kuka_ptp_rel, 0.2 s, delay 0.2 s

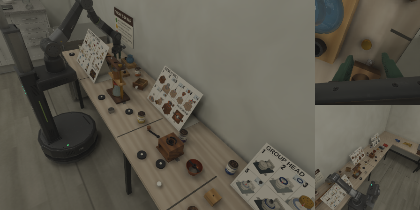R joints 0 55 79 0 46 69, 610 -60 86, 0 0 -100, -93 -36 0, 56. Torso joints 530. Base. Camera -330 -1575 982, 55 54 -64, 74 -67 7

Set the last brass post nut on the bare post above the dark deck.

PTP_REL {A1 0.04, A2 0.15, A3 -0.18, A4 0.15, A5 0.20, A6 -0.14}
